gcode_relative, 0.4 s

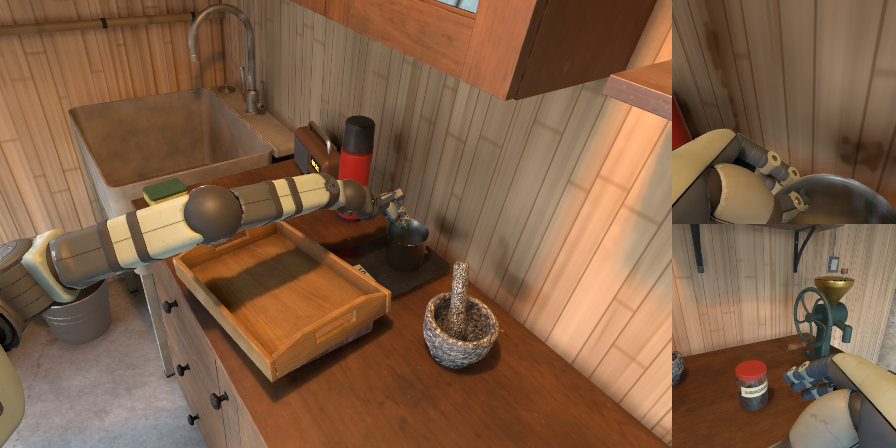R 492 -81 262, 14 75 -65, 99 -10 9, 81, tips 13 -10 103, 18 89 104, 3 90 105, -11 90 102. L 632 661 88, 69 6 -72, 9 -100 0, 0, tips 13 -32 105, 20 -41 105, 3 -42 105, -10 -39 102. Camera 587 -186 705, -10 79 -61, 98 19 8

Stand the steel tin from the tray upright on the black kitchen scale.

T1 G91 G1 X-0.1 Y-0.4 Z0.0
T2 G91 G1 X-0.4 Y-0.5 Z-9.0
T2 M100 (index) -0.2 1.7 -0.2
